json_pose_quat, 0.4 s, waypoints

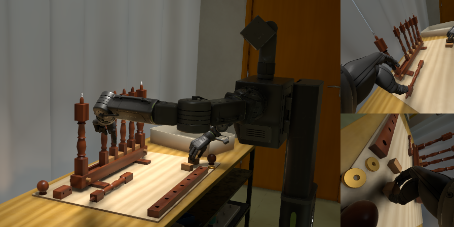R 417 -288 43, 37 -9 -93, 34 94 5, 26, tips 13 18 104, 20 56 105, 5 56 106, -8 34 54, -18 33 48. L 495 360 276, -1 -39 -92, -77 59 -24, 54, tips 13 -6 105, 20 -72 106, 5 -72 105, -8 -34 55, -18 -33 50. Base. Camera -297 1685 658, 39 -90 -19, -91 -40 4
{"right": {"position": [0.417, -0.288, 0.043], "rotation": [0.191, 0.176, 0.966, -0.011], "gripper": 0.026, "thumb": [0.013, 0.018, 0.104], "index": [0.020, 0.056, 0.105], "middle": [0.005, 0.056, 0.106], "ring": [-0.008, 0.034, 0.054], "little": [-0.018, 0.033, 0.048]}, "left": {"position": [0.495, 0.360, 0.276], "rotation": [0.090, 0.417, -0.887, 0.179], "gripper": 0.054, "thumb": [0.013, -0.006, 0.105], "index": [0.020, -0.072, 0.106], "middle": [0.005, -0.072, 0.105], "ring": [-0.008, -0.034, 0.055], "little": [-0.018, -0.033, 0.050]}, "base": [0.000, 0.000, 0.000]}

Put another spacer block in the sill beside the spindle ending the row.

{"right": {"position": [0.416, -0.288, 0.103], "rotation": [0.192, 0.175, 0.966, -0.010], "gripper": 0.011, "thumb": [0.014, 0.032, 0.102], "index": [0.019, 0.050, 0.104], "middle": [0.005, 0.049, 0.103], "ring": [-0.008, 0.034, 0.051], "little": [-0.018, 0.033, 0.045]}, "left": {"little": [-0.017, -0.033, 0.050]}}
